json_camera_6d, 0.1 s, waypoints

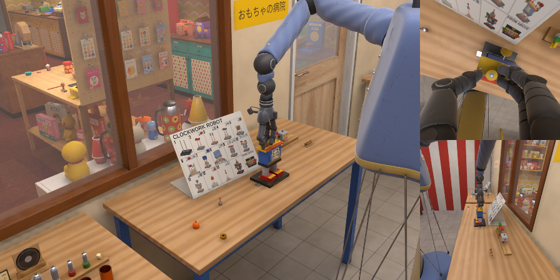R 251 11 1842, 5 90 42, 49 -39 78, 30, tips 0 -27 177, 15 25 178, -15 26 178. Base. Camera 1000, -5 -91 -42
{"arm": {"position": [0.251, 0.011, 1.842], "rotation": [-0.870, -0.169, 0.462, 0.490, -0.393, 0.778], "gripper": 0.030, "thumb": [0.000, -0.027, 0.177], "index": [0.015, 0.025, 0.178], "middle": [-0.015, 0.026, 0.178]}, "base": [0.000, 0.000, 0.000]}

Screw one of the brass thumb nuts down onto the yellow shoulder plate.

{"arm": {"position": [0.252, 0.010, 1.842], "rotation": [-0.992, -0.007, 0.129, 0.119, -0.427, 0.897], "gripper": 0.030, "thumb": [0.000, -0.027, 0.177], "index": [0.015, 0.025, 0.178], "middle": [-0.015, 0.026, 0.178]}, "base": [0.000, 0.000, 0.001]}
